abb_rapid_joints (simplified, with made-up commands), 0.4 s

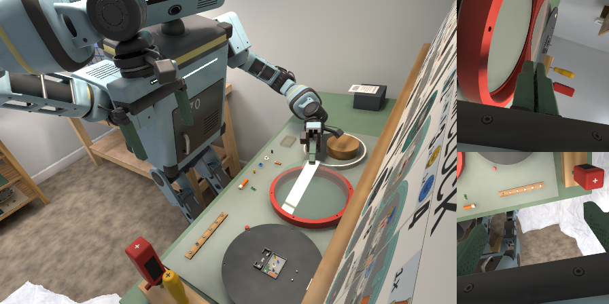R joints 7 125 35 116 -50 92 -140, 344 -335 416, 0 0 -100, 0 -100 0, 110. L joints 40 45 -47 106 104 -32 28, 453 88 82, 30 -90 -30, 10 -29 95, 1. Torso joints 476. Base. Camera 722 -583 651, -56 60 -57, 80 58 -18
T_ROB_R: MoveAbsJ [7.0,124.8,34.5,115.7,-49.9,92.4,-139.6], v10, fine, tool0;
T_ROB_R: g_MoveTo 110.0;
T_ROB_L: MoveAbsJ [39.9,45.1,-47.1,106.0,104.2,-31.6,28.0], v10, fine, tool0;
T_ROB_L: g_MoveTo 1.4;
Set_torso [475.9];
Set_base [0.0,0.0,0.0];

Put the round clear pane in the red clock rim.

T_ROB_R: MoveAbsJ [7.0,124.7,34.5,115.7,-49.9,92.4,-139.7], v10, fine, tool0;
T_ROB_L: MoveAbsJ [38.2,43.6,-45.6,104.3,106.9,-32.1,23.8], v20, fine, tool0;
T_ROB_L: g_MoveTo 0.0;
